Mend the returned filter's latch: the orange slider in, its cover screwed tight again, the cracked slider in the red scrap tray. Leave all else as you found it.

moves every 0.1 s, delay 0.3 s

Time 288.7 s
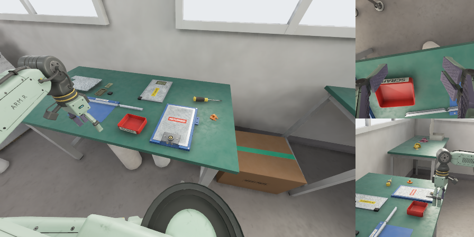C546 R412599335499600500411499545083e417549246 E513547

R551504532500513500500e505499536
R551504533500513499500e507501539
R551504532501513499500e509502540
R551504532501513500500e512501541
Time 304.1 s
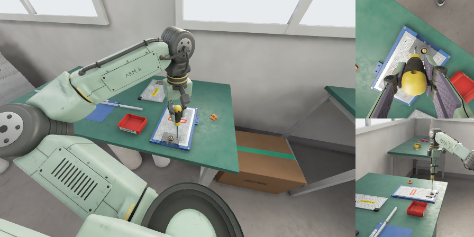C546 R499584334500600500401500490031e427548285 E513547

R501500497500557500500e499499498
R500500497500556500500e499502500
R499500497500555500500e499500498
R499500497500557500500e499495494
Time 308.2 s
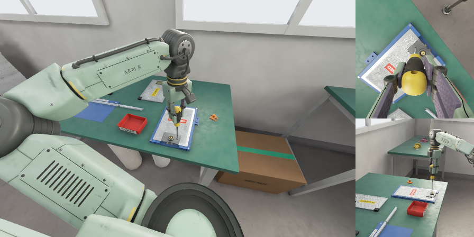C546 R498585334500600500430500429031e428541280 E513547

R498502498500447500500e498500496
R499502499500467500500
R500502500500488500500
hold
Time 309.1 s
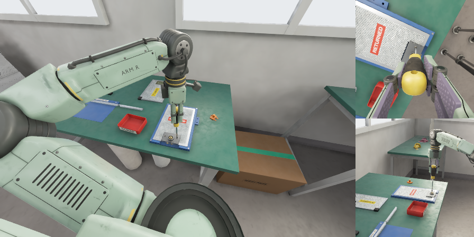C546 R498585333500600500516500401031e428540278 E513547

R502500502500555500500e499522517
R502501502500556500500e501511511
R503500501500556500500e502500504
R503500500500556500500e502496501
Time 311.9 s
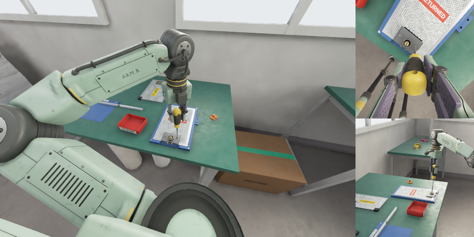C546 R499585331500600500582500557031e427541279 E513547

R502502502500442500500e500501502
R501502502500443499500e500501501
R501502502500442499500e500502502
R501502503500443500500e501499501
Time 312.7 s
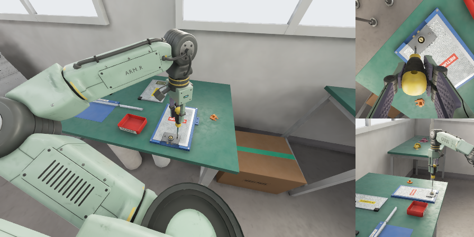C546 R500585333499600500432499573031e429540281 E513547

R498502502500443500500e499499497
R498502501500443500500e498502499
R497502500500442500500e498503499
R497502500500443500500e498500496
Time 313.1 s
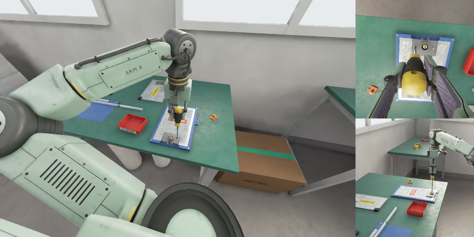C546 R499585334500600500400500496031e428541281 E513547

R497502499500442500500e498501497
R497502499500443500500e497503498
R498502498500443500500e498500496
R498502498500446500500e499500496
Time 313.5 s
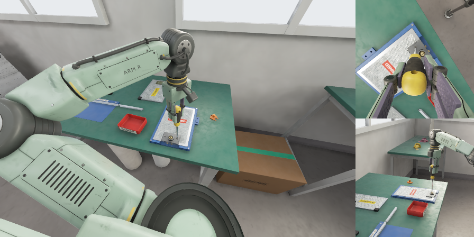C546 R498585334500600500438500422031e428541280 E513547

R499502498500465500500
Re499503501
hold
hold
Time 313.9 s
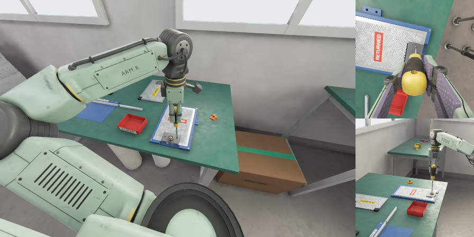C546 R497585333500600500511500401031e427541278 E513547

R500499500
R500496500499503500500
R500495501499523500500
R501498502500545500500
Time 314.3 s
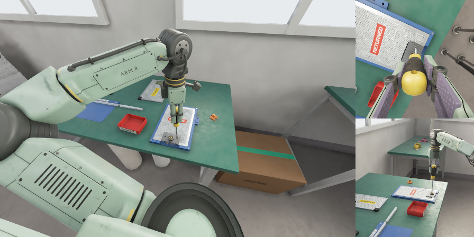C546 R497585333500600500515500401031e427541279 E513547

R502500502500554500500e499515512
R503500502500556500500e502503506
R503499501500557500500e502500504
R503500501500556500500e501497501
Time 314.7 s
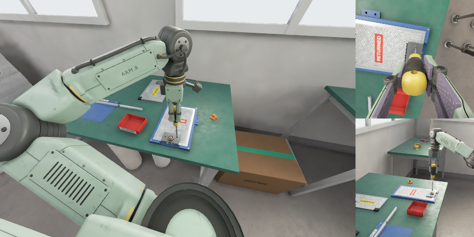C546 R498584333500600500471500404031e427548284 E513547

R503500500500556500500e501497501
R503500499500557500500e501501503
R502500499500557500500e500500500
R502500498500556500500e500502501
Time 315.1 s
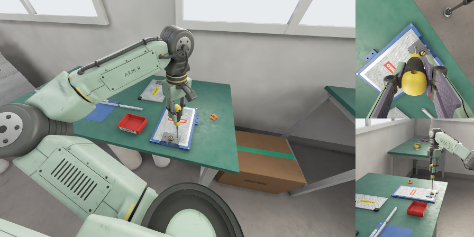C546 R499584334500600499409500459031e427547285 E513547

R502499498500556500500e499504502
R501500498500556500500e500500500
R500500497500557500500e499499498
R500500497500556500500e499498497
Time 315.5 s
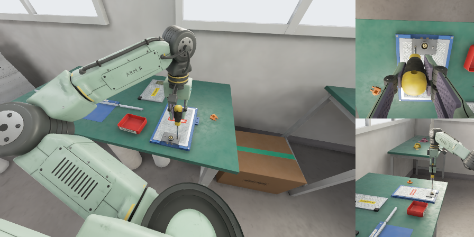C546 R500584333500600500409500542031e428548286 E513547

R500500498500557500500e499498497
R499500498500558500500e499498496
R498499498500557500500e498500497
R498499498500557500500e498503499
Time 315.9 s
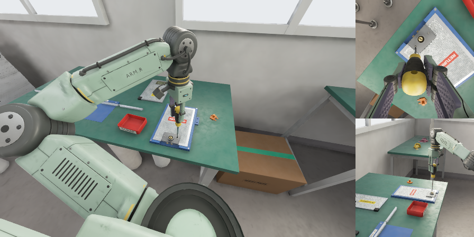C546 R500584332500600500472500596031e427548285 E513547

R498500499500557500500e498502498
R497500499500556500500e499497495
R497500500500556500500e499498496
R497500500500553500500e498503499
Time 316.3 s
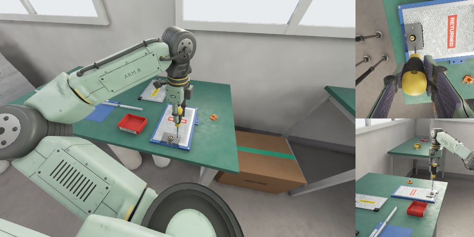C546 R499584331500600500555500583031e427548284 E513547

R499504501500533500500e498506501
R500506500500508500500e499501499
R501505499500478500500e501489492
R502502499500455500500e502483490
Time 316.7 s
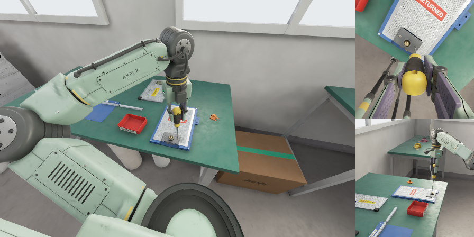C546 R498584331500600500597500526031e426548283 E513547

R503502500500444500500
R503502501500442500500e504486495
R503502501500443500500e502495499
R502502502500443500500e502499502
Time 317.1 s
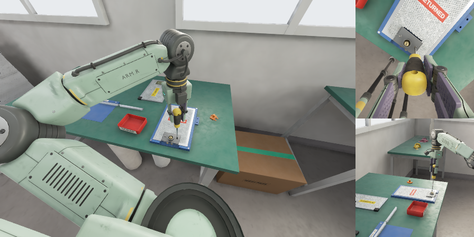C546 R499585331500600501582500557031e427543280 E513547

R502502502500443499500e501500502
R502502502500443499500e501502504
R501502503500443500500e501501503
R500502503500444499500e501499500
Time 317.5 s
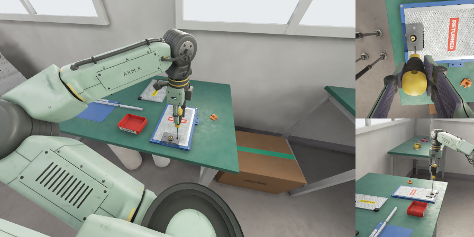C546 R500585332499600500510500600031e428541280 E513547

R500502503500442499500e500501501
R500502503500442500500e500501502
R499502503500442500500e499504502
R498502502500443499500e498503499
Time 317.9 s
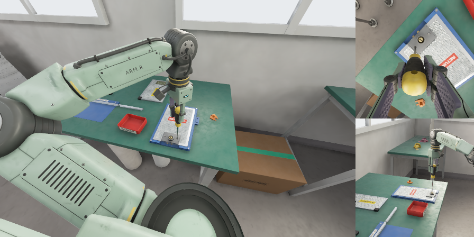C546 R500585333499600500432499573031e428540281 E513547

R497502501500442499500e498504499
R498502501500443500500e497504499
R498502500500442500500e499499497
R497502500500442500500e498500497
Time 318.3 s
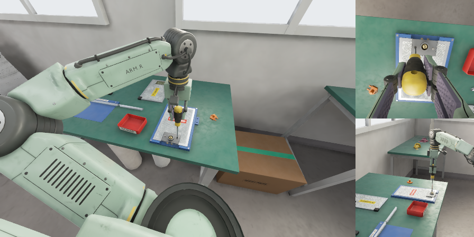C546 R499585334500600500400500496031e428541281 E513547

R497502499500444500500e497505499
R497502499500443500500e498502497
R498502498500443500500e498499495
R498502498500447500500e499497495
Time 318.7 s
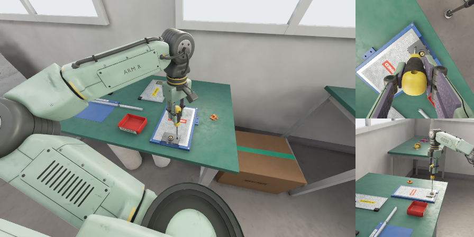C546 R498585334500600500438500422031e428542280 E513547

R499502499500466500500
R500502500500487500500
R500502500
hold
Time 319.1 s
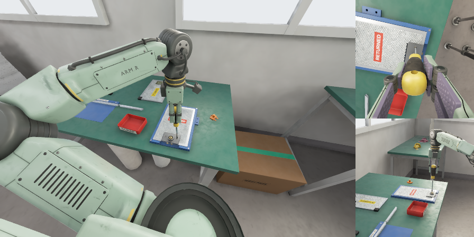C546 R497585333501600500511500401031e427540278 E513547

hold
R500499500
R500496500500503500500
R501495500500523500500
R501497502500545500500
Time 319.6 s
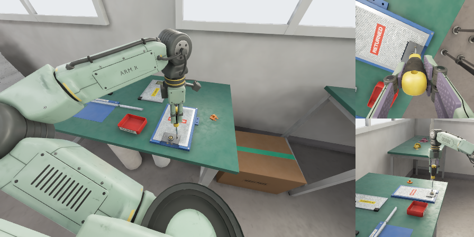C546 R497585333500600500515500401031e427540278 E513547

R501500503500554501500e499521517
R502501502500556501500e501511511
R503500501500557500500e502501504
R503500500500557500500e502496501
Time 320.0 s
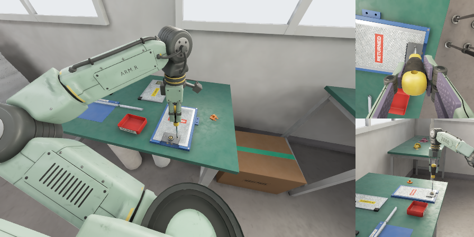C546 R498584333501600500471500404031e427547283 E513547

R503500500500557500500e501499502
R503500500500556500500e501500502
R502500499500557500500e501502503
R502499498500557500500e500504503
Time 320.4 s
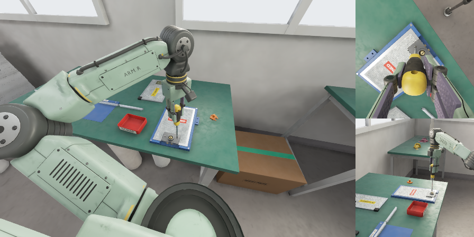C546 R499584334500600500413500450031e427547284 E513547

R502499498500556500500e501500501
R501500498500557500500e501498499
R500500498500556500500e500501500
R500500498500556500500e499501500
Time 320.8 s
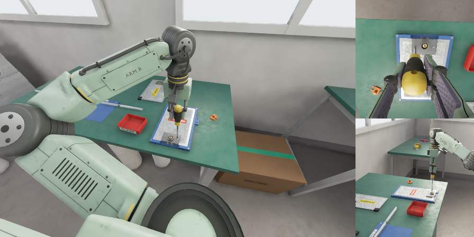C546 R500584333500600500409500542031e427548286 E513547

R500500498500556500500e499499498
R499500498500555500500e499496495
R499500498500556500500e499499497
R499499498500557500500e498501498
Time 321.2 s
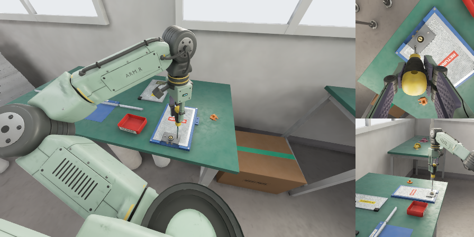C546 R500584332500600500473500596031e427548285 E513547

R498500499500558500500e499500498
R497500499500557500500e499497495
R497500499501557500500e498501497
R498500500501553500500e499499497
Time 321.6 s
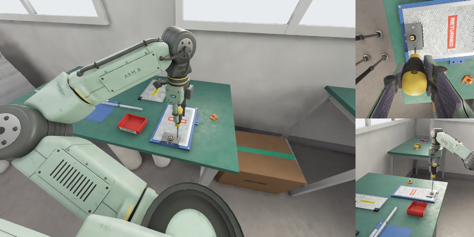C546 R499584332500600500554500584031e427548284 E513547

R499503501500532500500
R500506500500508500500e499500498
R501505500500478500500e501488492
R502502500500455500500e503482490
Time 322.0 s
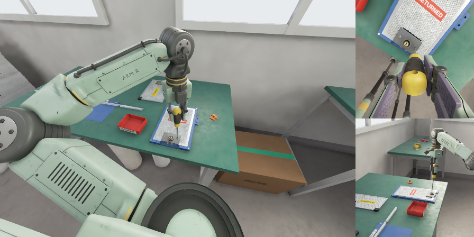C546 R499584331500600501596500526031e426548283 E513547

R503502500500444500500
R502502501500443500500e503488494
R502502501500442500500e501498501
R502502502500442500500e500504505
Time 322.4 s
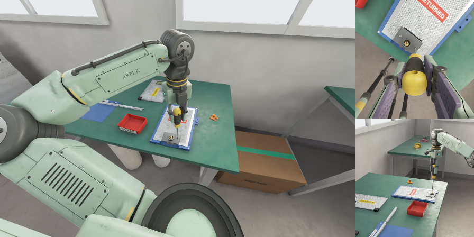C546 R499585332500600500588500548031e427544281 E513547

R502502502500442500500e501500502
R501502502500442500500e501499501
R500502502500443500500e500502502
R500502503500442500500e499505504
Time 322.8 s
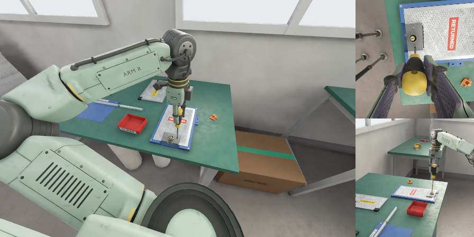C546 R500585332500600500510500599031e428541280 E513547

R499502503500443500500e500501502
R499502502500443500500e500500500
R498502502500442500500e499502500
R498502502500442500500e499501499
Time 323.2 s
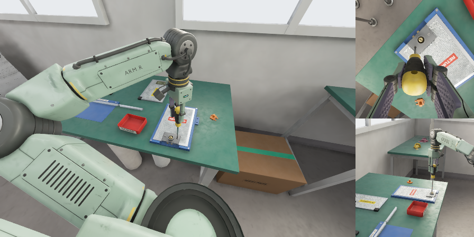C546 R500585333500600500432500573031e428541281 E513547

R498502501500442500500e499499498
R497502501500442500500e498502499
R497502500500442500500e498502498
R497502500500443500500e499499496
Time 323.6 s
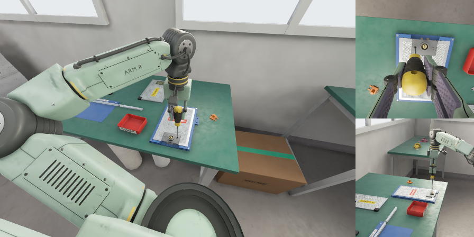C546 R499585334500600500400500507031e428541281 E513547

R497502499500443500500e499501497
R497502498500442500500e498503498
R498502498500443500500e499498496
R499502498499446500500e500498498
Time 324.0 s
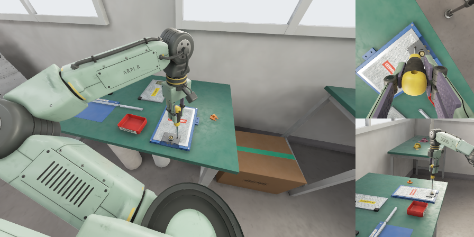C546 R498585334500600500438500422031e428541279 E513547

R499502499499465501500e500501501
hold
hold
hold
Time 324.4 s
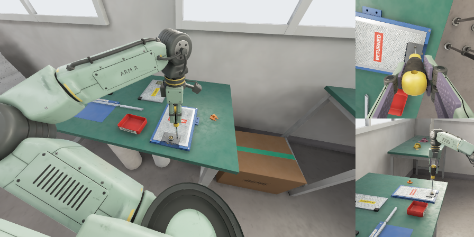C546 R498585333501600500511500401031e427541278 E513547

R500499499
R500496500500503500500
R501495501500523500500
R501497502500545500500
R502500502500554500500e500516514
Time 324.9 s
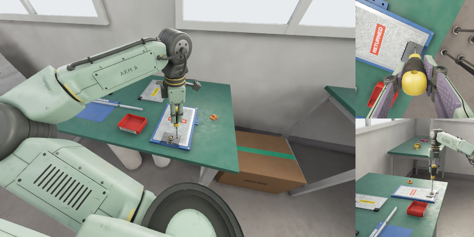C546 R497585333500600500516500401031e427541278 E513547

R502501502500556501500e502504507
R502500501500556501500e502500504
R502500501500556500500e502497501
R503500500500556500500e501498501
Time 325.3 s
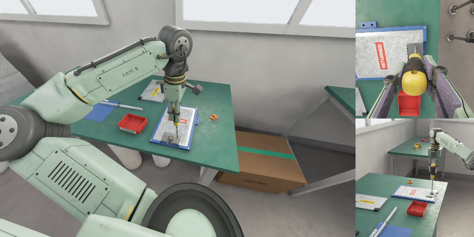C546 R498584333500600500451500413031e427548284 E513547

R503499499500557500500e501502504
R503500499500557500500e501502503
R502500499500555500500e501501502
R501500498500556500500e500503502
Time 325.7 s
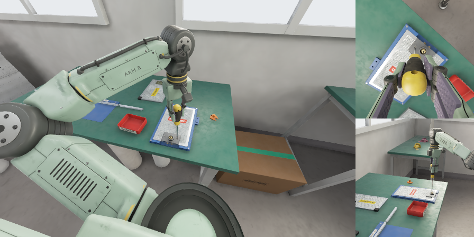C546 R499584334500600500402500480031e427548285 E513547

R501500498500556500500e500498499
R501500498500557500500e500497498
R500499498500557500500e500501500
R500500498500556500500e499501499
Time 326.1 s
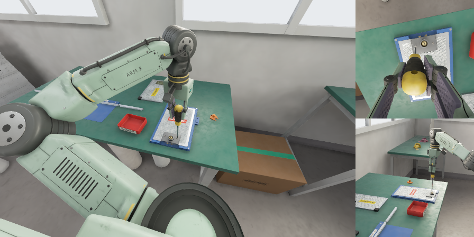C546 R500584333500600500420500561031e427548286 E513547

R499500498500555500500e499496495
R499499498500555500500e499497496
R499499498500557500500e498503499
R498500499500556500500e498502498
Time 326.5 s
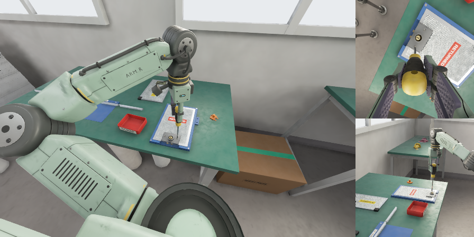C546 R500584332500600500494500600031e427548285 E513547

R497500499500555500500e499500497
R498500500500556500500e499498497
R498500500500554500500e499499498
R498503500500532500500
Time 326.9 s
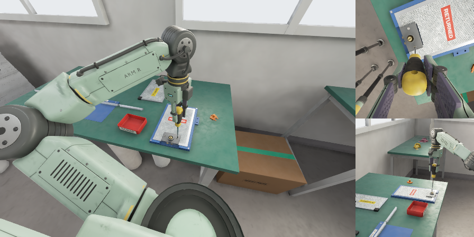C546 R499584332500600500564500577031e427548284 E513547

R499506500501507500500
R501505500500478500500e501489492
R503502500500455500500e502480488
R503502500500444500500
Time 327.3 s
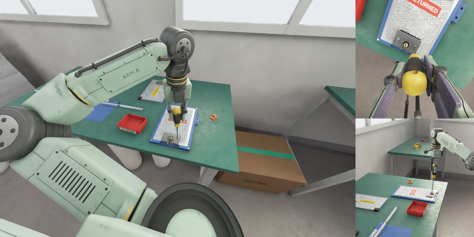C546 R498585332500600500599500517031e426549284 E513547

R503502501500443500500e503487494
R502502501500441499500e502495498
R502502502500443499500e501500501
R502502502500443500500e501500502
